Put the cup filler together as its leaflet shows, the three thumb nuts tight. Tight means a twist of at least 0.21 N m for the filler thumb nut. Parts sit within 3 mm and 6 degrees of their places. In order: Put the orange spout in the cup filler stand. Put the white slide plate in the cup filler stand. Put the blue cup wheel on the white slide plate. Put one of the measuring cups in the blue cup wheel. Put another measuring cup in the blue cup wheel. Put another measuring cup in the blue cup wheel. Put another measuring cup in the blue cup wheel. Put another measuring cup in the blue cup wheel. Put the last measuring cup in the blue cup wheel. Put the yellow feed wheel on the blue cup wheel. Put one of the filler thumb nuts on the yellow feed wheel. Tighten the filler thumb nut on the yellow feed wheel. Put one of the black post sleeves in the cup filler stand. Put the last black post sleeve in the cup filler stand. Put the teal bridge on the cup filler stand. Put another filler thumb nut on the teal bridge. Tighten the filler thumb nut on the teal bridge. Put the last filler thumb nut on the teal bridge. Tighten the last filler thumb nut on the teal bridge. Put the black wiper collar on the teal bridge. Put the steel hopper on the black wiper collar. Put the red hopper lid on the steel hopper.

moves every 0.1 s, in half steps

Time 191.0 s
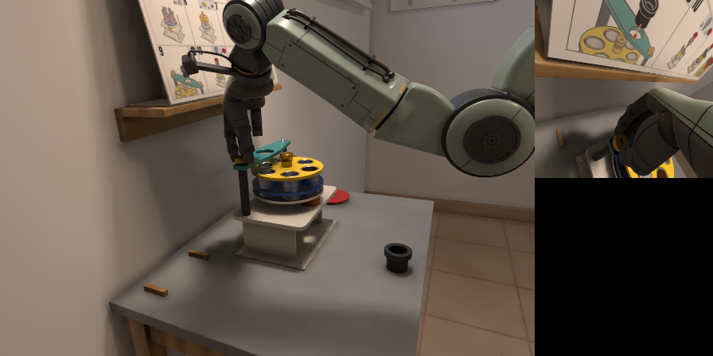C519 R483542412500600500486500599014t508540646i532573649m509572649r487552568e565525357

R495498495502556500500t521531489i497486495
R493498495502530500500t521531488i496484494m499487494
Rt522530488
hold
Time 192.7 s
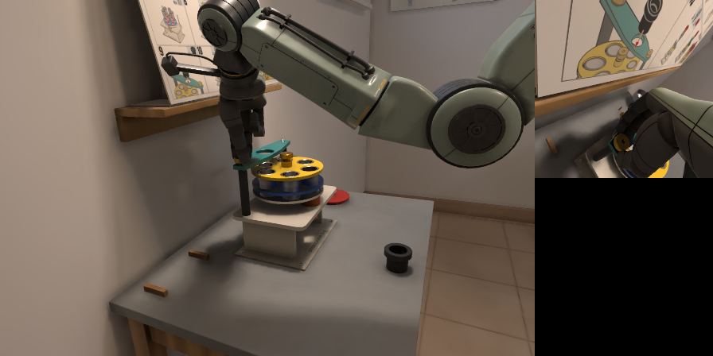C519 R483542412500600500505500600023t509536646i531579649m508577649r487552568e560522357

R500500500500426502500t500501500i500498500
R500500500500418502500t510498502i500501500m501502501r500497512
R500500498500418500500t510503501i500499499m500500501r500497510
R500500500500420500500t508508499i499497499m500498500r500499505
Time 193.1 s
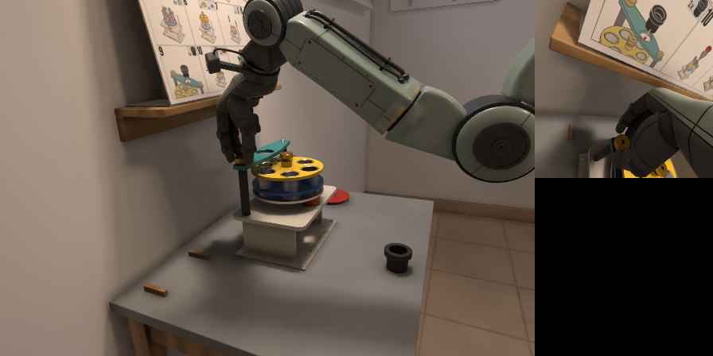C519 R482542411501600500446500584025t517535648i531578650m508578649r487549576e570528359

R500500500500422502500t504511498i499495499m500495499r500500497
R502500502500430502500t501511497i499496499m500495498
R503500505500458502500r500500497
R503500507t497510498i500498500r500501497
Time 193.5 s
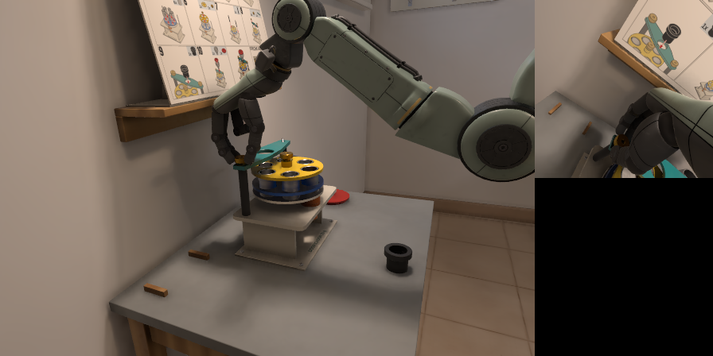C519 R483542411500600501413500549020t522537648i530575649m508576649r487549573e575529363

Rt495508498m500497499r500501497
Rr500501497
Rt495512497i500496499m500495499r500501497
Rt497523492i499491497m500490496
